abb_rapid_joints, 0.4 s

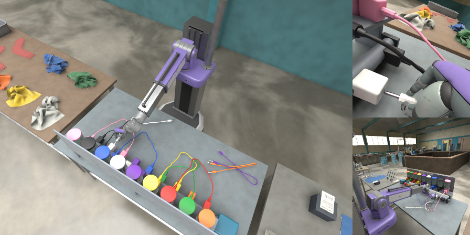R joints -4 76 192 -43 -68 116, 778 -73 56, 33 -2 -95, -3 -100 1, 0, tips 15 38 122, 17 62 122, 7 33 70, -8 29 63, -17 31 56. Torso joints 704. Base. Camera 1140 566 1309, -50 -26 -83, -54 84 6
MoveAbsJ [-3.6,75.9,192.2,-42.8,-67.6,115.5], vmax, fine, tool0;
g_MoveTo 0.0;
Set_thumb [15.3,37.9,122.2];
Set_index [16.7,62.1,122.3];
Set_middle [6.6,32.5,69.7];
Set_ring [-7.6,28.9,63.4];
Set_little [-16.8,31.1,55.5];
Set_torso [703.6];
Set_base [0.0,0.0,0.0];

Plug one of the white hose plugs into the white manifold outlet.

MoveAbsJ [-3.7,75.3,185.9,-44.6,-63.7,118.5], vmax, fine, tool0;
Set_thumb [17.3,55.9,113.9];
Set_index [18.9,44.6,117.1];
Set_middle [6.6,32.6,70.3];
Set_ring [-8.1,28.4,62.4];
Set_little [-16.6,31.0,56.4];
